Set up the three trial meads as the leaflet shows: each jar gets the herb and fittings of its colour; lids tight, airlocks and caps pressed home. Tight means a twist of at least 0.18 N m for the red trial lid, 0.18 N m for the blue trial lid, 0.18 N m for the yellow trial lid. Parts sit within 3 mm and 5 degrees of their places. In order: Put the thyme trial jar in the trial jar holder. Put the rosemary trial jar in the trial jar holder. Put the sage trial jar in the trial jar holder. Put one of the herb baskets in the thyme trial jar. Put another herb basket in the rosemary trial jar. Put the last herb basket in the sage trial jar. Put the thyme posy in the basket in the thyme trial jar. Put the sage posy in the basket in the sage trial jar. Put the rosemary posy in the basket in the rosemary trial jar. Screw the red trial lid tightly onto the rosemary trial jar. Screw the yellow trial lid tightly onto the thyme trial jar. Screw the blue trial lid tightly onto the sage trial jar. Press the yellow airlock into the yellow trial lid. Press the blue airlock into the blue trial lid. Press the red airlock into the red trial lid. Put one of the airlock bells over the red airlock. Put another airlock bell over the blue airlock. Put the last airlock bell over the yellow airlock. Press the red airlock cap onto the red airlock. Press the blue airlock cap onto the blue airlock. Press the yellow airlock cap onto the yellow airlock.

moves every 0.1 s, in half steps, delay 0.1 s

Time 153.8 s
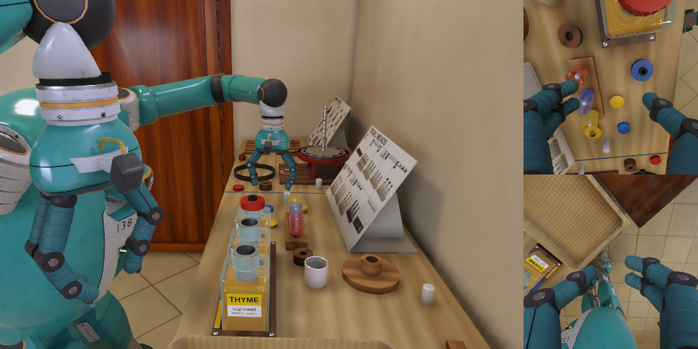C520 R463555326500600500434500424031t500475645i512524646m488524646e394512302 L506591486500600500401500517074t500546645i512455646m488455646e465536545

L542538596500472500500
L542534594500472500500
L542534594500472500500
L542536594500472498500
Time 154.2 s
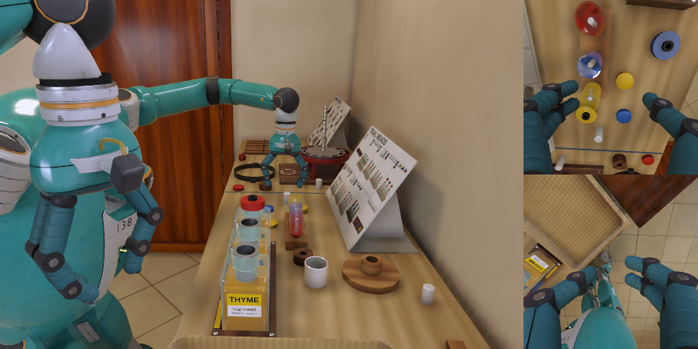C520 R463555326500600500434500424031t500475645i512524646m488524646e394512302 L517600509499600499400499493074t500546645i512455646m488455646e457540553

L542536594502472498500
L542536594502472500500
L543538592500472500500
L538544585500474498500
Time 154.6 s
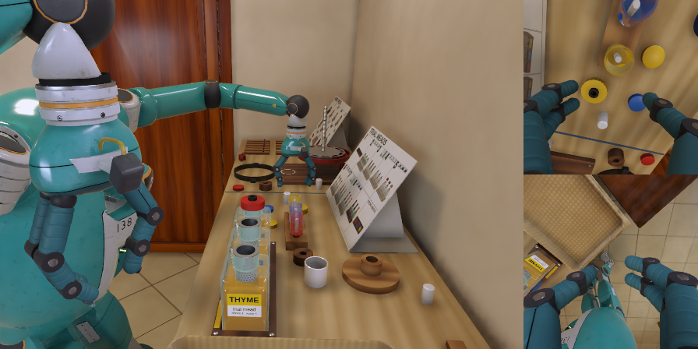C520 R463555326500600500434500424031t500475645i512524646m488524646e394512302 L526608530499600500404499472074t500546645i512455646m488455646e456543555

L524550554500484498500
L508554520502492500500
L502534502
L500512500500500498500
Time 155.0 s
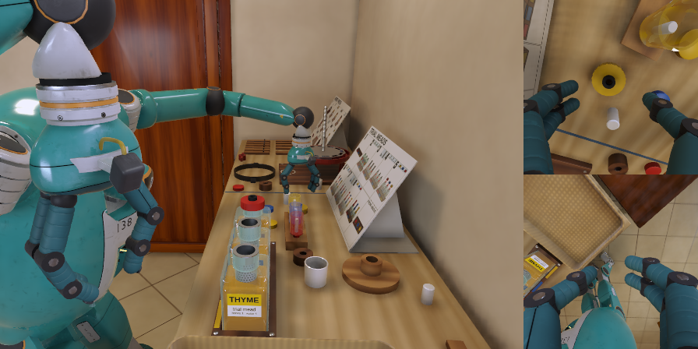C520 R463555326500600500434500424031t500475645i512524646m488524646e394512302 L529618537499600500407499464074t500546645i512455646m488455646e457548554

hold
hold
L502524502
L504546503e507514493
